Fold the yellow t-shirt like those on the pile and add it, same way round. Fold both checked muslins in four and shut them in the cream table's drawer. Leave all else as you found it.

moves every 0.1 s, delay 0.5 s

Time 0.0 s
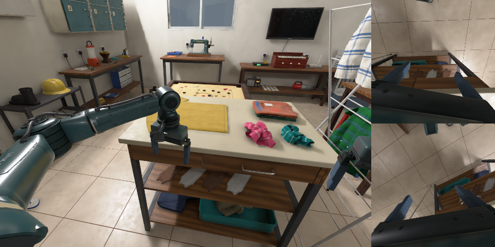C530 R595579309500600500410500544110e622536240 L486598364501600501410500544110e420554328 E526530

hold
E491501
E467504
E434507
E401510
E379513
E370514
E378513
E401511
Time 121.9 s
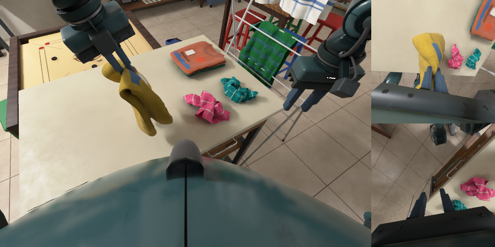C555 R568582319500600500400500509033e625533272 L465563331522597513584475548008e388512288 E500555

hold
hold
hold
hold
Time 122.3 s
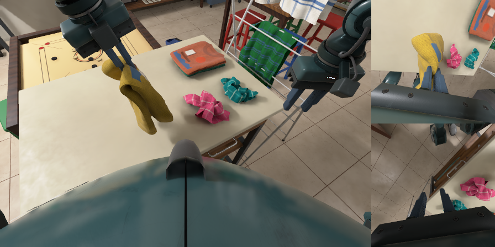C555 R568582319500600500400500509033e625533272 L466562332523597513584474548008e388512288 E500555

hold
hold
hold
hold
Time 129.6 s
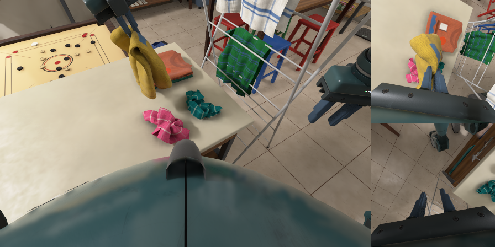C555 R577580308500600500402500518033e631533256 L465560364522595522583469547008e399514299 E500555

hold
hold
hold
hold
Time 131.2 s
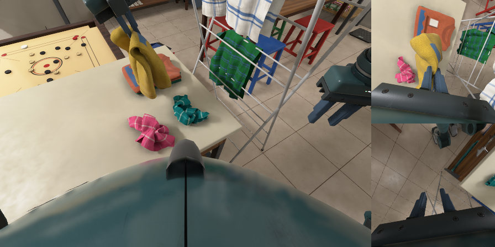C555 R577580308500600500402500518033e631533256 L465560364523595523583469547008e399514299 E500555

hold
hold
hold
hold
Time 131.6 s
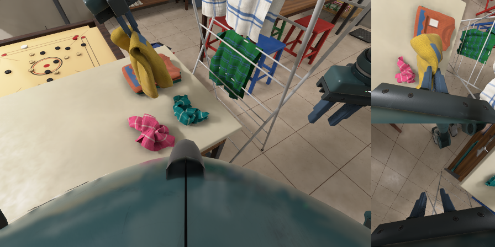C555 R577580308500600500402500518033e631533256 L465560364523595523583469547008e399514299 E500555

hold
hold
hold
hold
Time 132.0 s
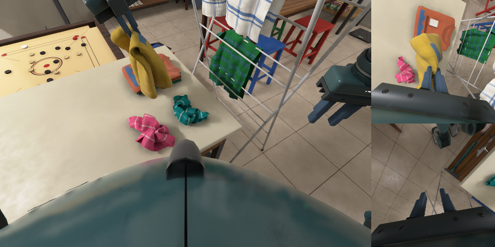C555 R577580308500600500402500518033e631533256 L465560364523595523583469547008e399514299 E500555

hold
hold
hold
hold
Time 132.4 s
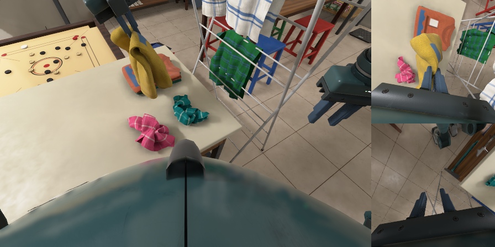C555 R577580308500600500402500518033e631533256 L465560364523595523583469547008e399514299 E500555

hold
B502497499
B508489497
B514481495
B518475493
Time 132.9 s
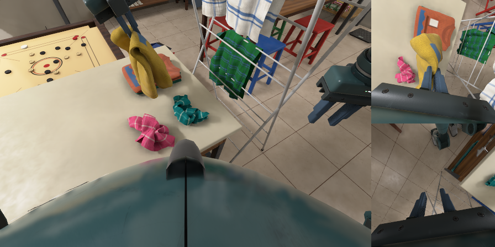C555 R577580308500600500402500518033e631533256 L465560364523595523583469547008e399514299 E500555

B520472492
B520472492
B517476493
B512482495
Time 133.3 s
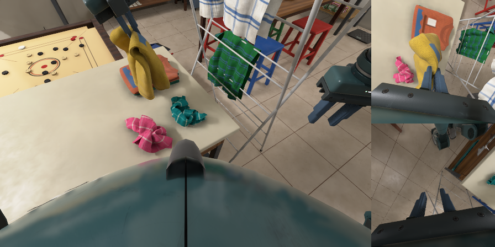C555 R577580308500600500402500518033e631533256 L465560364523595523583469547008e400514299 E500555

B507490497
hold
hold
hold
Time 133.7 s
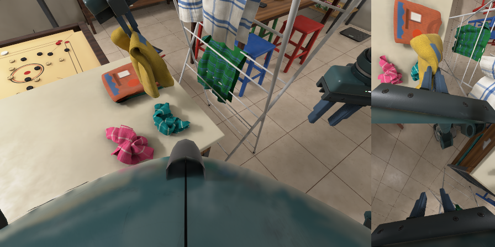C555 R577580308500600500402500518033e630533256 L465560364522595522583469547008e399514298 E500555

hold
hold
hold
hold
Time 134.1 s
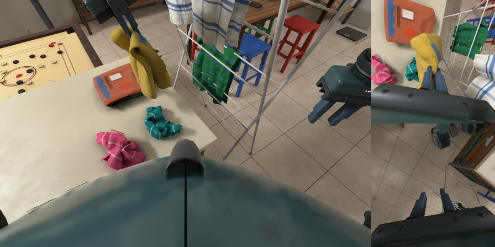C555 R577580308500600500402500518033e631533256 L465560364522595523583469547008e400514299 E500555

hold
hold
hold
hold
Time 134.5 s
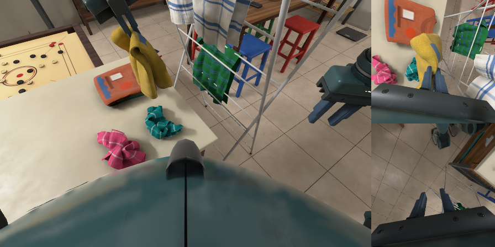C555 R577580308500600500402500518033e631533256 L465560364523595523583469547008e399514299 E500555

hold
hold
hold
hold
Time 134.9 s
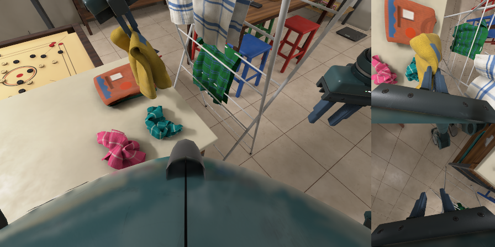C555 R577580308500600500402500518033e631533256 L465560364523595523583469547008e399514299 E500555

L499501505500500499500
L498502510501500497500
L497504514501500496500
L495504518501499496500
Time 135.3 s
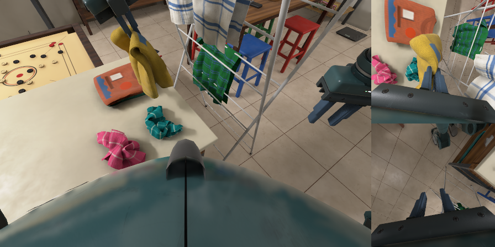C555 R577580308500600500402500518033e631533256 L465560364523595523583469547008e399514299 E500555

L496504520502499495500
L496504519502500495500
L495504519502500495500
L496505520501499495500
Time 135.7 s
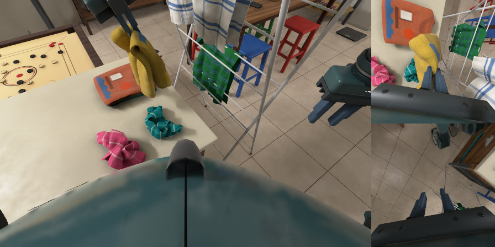C555 R577580308500600500402500518033e631533256 L464561368526594523582466547008e400516300 E500555

L496504520501499495500
L496504519502499496500
L496504519502499496500e508505506
L496504520502500495500e509505506
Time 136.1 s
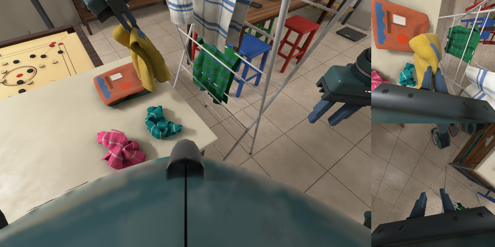C555 R577580308500600500402500518033e631533256 L462563377532591525579459547008e401520302 E500555

L496504519501500495500
L496504518501499495500
L496503515502499496500
L498502510
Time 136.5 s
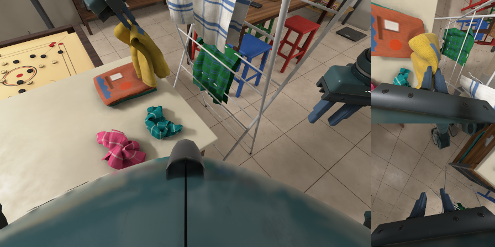C555 R577580308500600500402500518033e631533256 L460565385538589527575454547008e405523304 E500555

L499501505501500499500
L500500501500500499500
hold
L500500500
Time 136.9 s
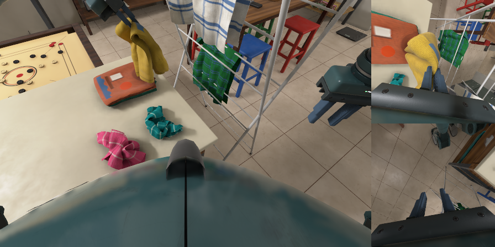C555 R577580308500600500402500518033e631533256 L458567393544585529572448546008e409527307 E500555

hold
hold
hold
hold
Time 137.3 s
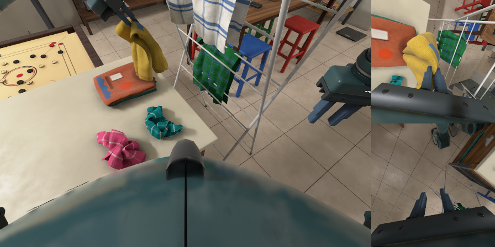C555 R577580308500600500402500518033e631533256 L458567395545585529571447546008e410527307 E500555

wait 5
L503500503501500499500
L506501506
L507502508501500498500
L506504507
L501508502
L494512497
L489512494499500501500
L488511492498500502500
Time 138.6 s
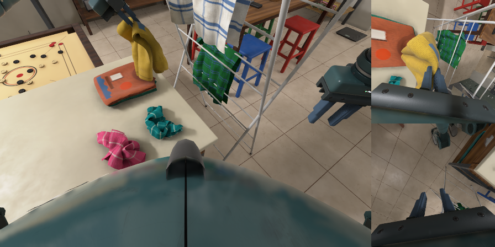C555 R577580308500600500402500518033e631533256 L459567396545584529570446546008e413528309 E500555

L488509491498500503500
L487509491498500503500
L486508492498500503500
L487509492498500503500e491497495
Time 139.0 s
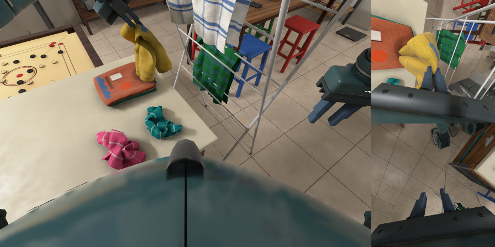C555 R577580308500600500402500518033e631533256 L459571396546584530570445546008e411530308 E500555

L488509492498500503500
L488509492498500503500
L487510492498500503500
L487511492498500503500
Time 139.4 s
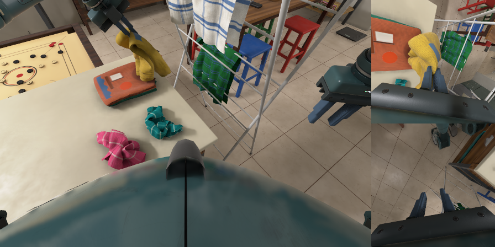C555 R577580308500600500402500518033e631533256 L453576393542587527572450547008e407531306 E500555

L488511492498500503500
L488510492498500503500
L488510492498500503500
L488511492498500503500
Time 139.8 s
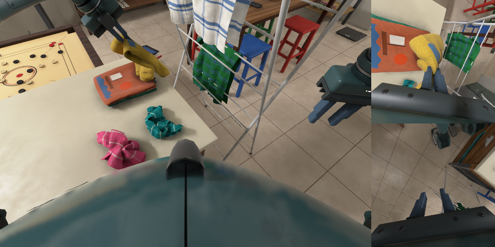C555 R577580308500600500402500518033e631533256 L448579389538589525575455549008e403531304 E500555

L489511493498500503500
L490512493498500503500
L490513493498500503500
L490513493498500503500
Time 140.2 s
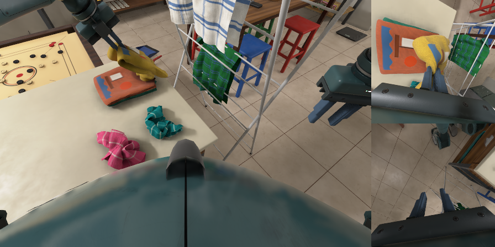C555 R577580308500600500402500518033e631533256 L442584386534592522577460550008e400532302 E500555

L490513493498500503500
L490513493498500504500
L490513493498500504500
L490513493498500503500e497500499
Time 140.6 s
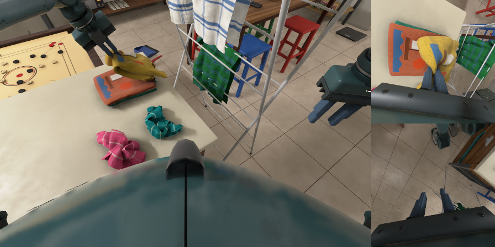C555 R577580308500600500402500518033e631533256 L437590382529594519578465551008e397533301 E500555

L490513493498500503500
L491513494498500503500
L491514493497500503500
L491513494498500503500
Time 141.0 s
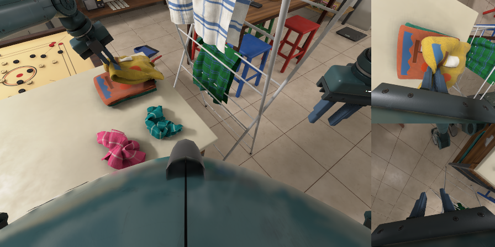C555 R577580308500600500402500518033e631533256 L433595379524596517580471552008e396535299 E500555

L491513494498500503500
L491514494498500503500
L493512496498500503500
L496508497
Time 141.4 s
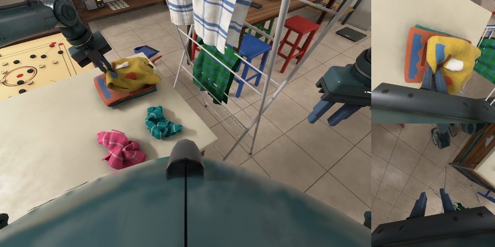C555 R577580308500600500402500518033e631533256 L429602376520597513581476553008e395536299 E500555

L498503499
L498501499500500501500
hold
L500500500
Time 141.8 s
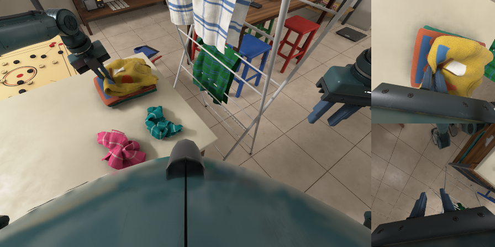C555 R577580308500600500402500518033e631533256 L425608374516598510582481554008e394538298 E500555

hold
hold
hold
hold
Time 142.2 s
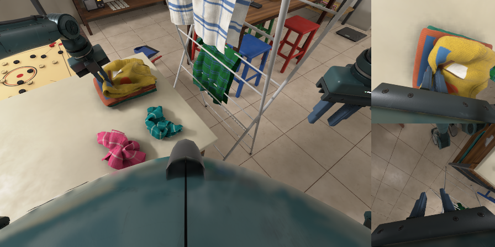C555 R577580308500600500402500518033e631533256 L424609373515598510582482554008e394538298 E500555

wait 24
L498500499
L496500497500500499500
L494500496
L493500495501500498500
L491500495
L491500494501500498500
L492499494501500498500
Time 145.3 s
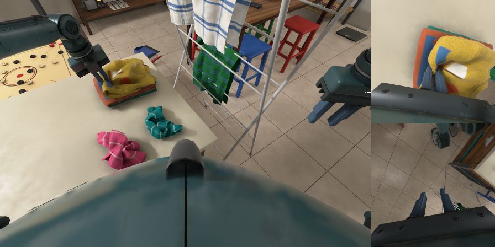C555 R577580308500600500402500518033e631533256 L423609373515598510582482554008e393538297 E500555

L492499495501500498500
L494500496501500499500
L495500497501500499500
hold
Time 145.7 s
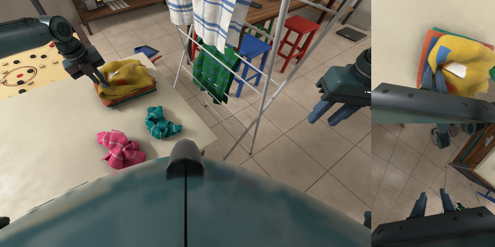C555 R577580308500600500402500518033e631533256 L420609371518598511582479553008e389539294 E500555

hold
hold
hold
hold
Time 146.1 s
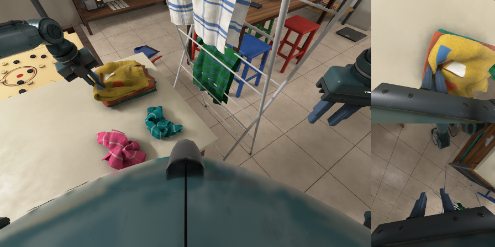C555 R577580308500600500402500518033e631533256 L417609369520597513581476553008e386539291 E500555

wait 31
L499500499500500500540
L497501498500500500540e499495500
L495501497500500500540e498496499
L495499497
L495500497
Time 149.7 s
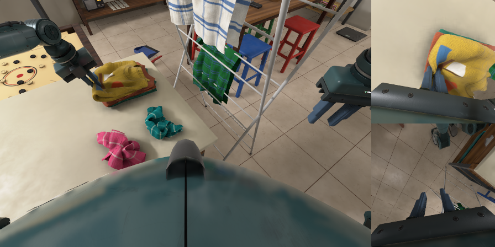C555 R577580308500600500402500518033e631533256 L417609369521597513581475553008e386539291 E500555

L495500497
L495500497
L495500497
L495500497
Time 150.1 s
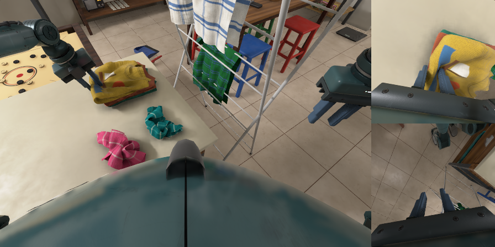C555 R577580308500600500402500518033e631533256 L415608368521597513581475553037e384537290 E500555

L497500498
L499500499
hold
hold
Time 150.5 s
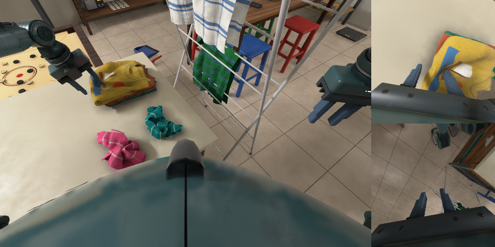C555 R577580308500600500402500518033e631533256 L413608366521597514581475553055e383537288 E500555

hold
hold
hold
hold
L498495499
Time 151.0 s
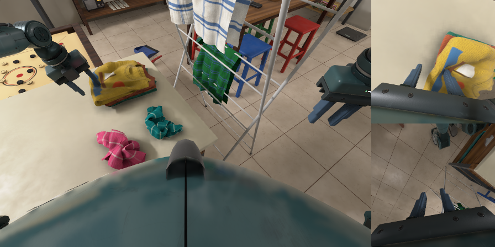C555 R577580308500600500402500518033e631533256 L412609365521597513581475553055e382537287 E500555

L496489498
L495483497
L493479495
L490479494501500501500
L487482493502499502500
L486483493503499502500
L484483493503499502500
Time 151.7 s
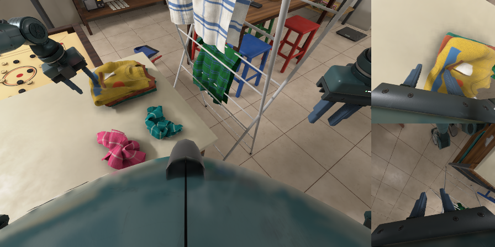C555 R577580308500600500402500518033e631533256 L411604365521597514581475553055e381536286 E500555

L484482493503499502500
L485483493503499502500
L488487495502499502500
L492492497501500501500
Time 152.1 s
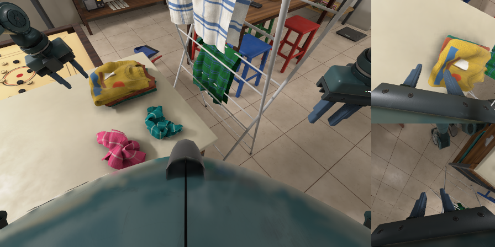C555 R577580308500600500402500518033e631533256 L405596362518597517581476553055e377533280 E500555

L496496498501500500500
hold
hold
hold
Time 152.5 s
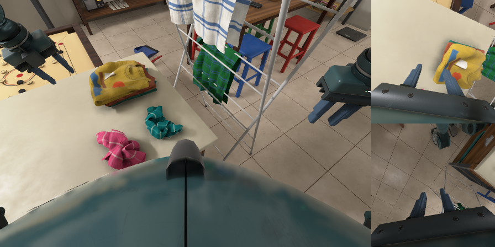C555 R577580308500600500402500518033e631533256 L399588359515597521581476553055e373531274 E500555

L504500503499496499485
L508499506498492498500e505494508
L512499508497489497500e507495512
L515498510497487495500
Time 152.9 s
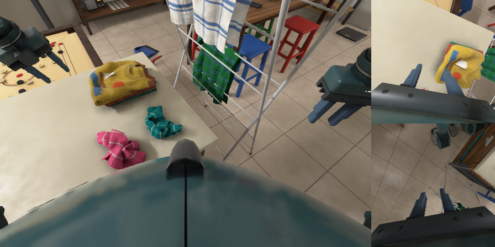C555 R577580308500600500402500518033e631533256 L398587358515596522581475553055e373531273 E500555

L517499510497486495500
L516498510497485495500
L516498510497485495500
L516499511497485495500
